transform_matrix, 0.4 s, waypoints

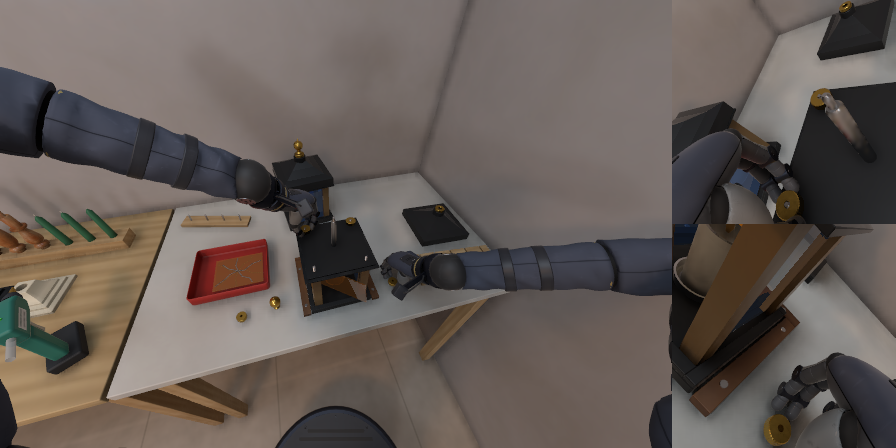R 479 -164 15, 4 -1 -100, 89 46 3, 34, tips 15 22 124, 24 71 125, 6 71 125, -10 40 66, -21 39 59. L 530 79 178, 0 0 -100, -85 52 0, 17, tips 15 -30 124, 24 -63 125, 6 -63 125, -10 -43 56, -22 -42 51. Base. Head 0 45. Camera 131 0 590, 71 0 -70, 0 -100 0
right matrix: -0.457 0.888 0.043 0.479 0.889 0.458 -0.009 -0.164 -0.028 0.034 -0.999 0.015; gripper: 0.034; thumb: 0.015 0.022 0.124; index: 0.024 0.071 0.125; middle: 0.006 0.071 0.125; ring: -0.010 0.040 0.066; little: -0.021 0.039 0.059
left matrix: -0.525 -0.851 0.002 0.530 -0.851 0.525 0.002 0.079 -0.002 0.000 -1.000 0.178; gripper: 0.017; thumb: 0.015 -0.030 0.124; index: 0.024 -0.063 0.125; middle: 0.006 -0.063 0.125; ring: -0.010 -0.043 0.056; little: -0.022 -0.042 0.051
base: 0.000 0.000 0.000
head: 0.001 0.782

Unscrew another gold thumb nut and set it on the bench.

right matrix: -0.457 0.889 0.031 0.478 0.889 0.457 -0.007 -0.164 -0.021 0.025 -0.999 0.013; gripper: 0.033; thumb: 0.016 0.022 0.124; index: 0.024 0.072 0.125; middle: 0.006 0.070 0.125
left matrix: 0.030 -1.000 0.002 0.531 -1.000 -0.030 -0.001 0.078 0.001 -0.002 -1.000 0.177; gripper: 0.002; thumb: 0.017 -0.044 0.120; index: 0.022 -0.055 0.123; middle: 0.006 -0.055 0.122; ring: -0.010 -0.043 0.057; little: -0.021 -0.041 0.052
head: 0.008 0.793
